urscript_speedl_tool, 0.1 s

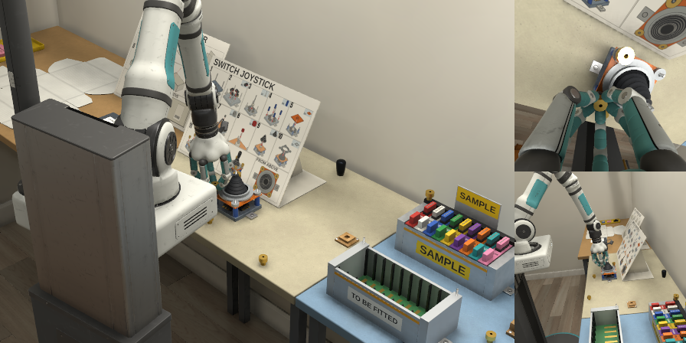R -108 1157 1849, 10 99 0, 24 -3 -97, 16, tips 0 -17 146, 16 -5 147, 9 13 147, -9 13 146, -15 -5 146. Base. Camera 2034, 0 52 86, 100 0 0

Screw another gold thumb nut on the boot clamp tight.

speedl(in_tool([0.001, 0.001, -0.010, -0.05, -0.01, -0.36]), a=5)
rq_move(231)
set_thumb([0.000, -0.030, 0.010])
set_index([0.040, -0.011, 0.010])
set_middle([0.020, 0.050, 0.020])
set_ring([-0.019, 0.030, 0.010])
set_little([-0.040, -0.011, 0.010])
set_base([0.000, 0.000, 0.00])
